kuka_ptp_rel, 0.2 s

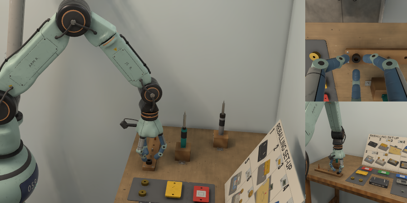R joints -16 27 107 -5 36 -42, 436 134 849, 1 0 -100, 47 88 0, 34, tips 0 -25 146, 21 13 147, -22 13 147. Torso joints 233. Base. Camera 653 -1252 1696, -14 90 -41, 99 16 2

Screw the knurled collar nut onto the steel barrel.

PTP_REL {A1 0.19, A2 1.71, A3 -0.07, A4 -0.10, A5 -1.49, A6 -0.03}
GRIP(34.7)
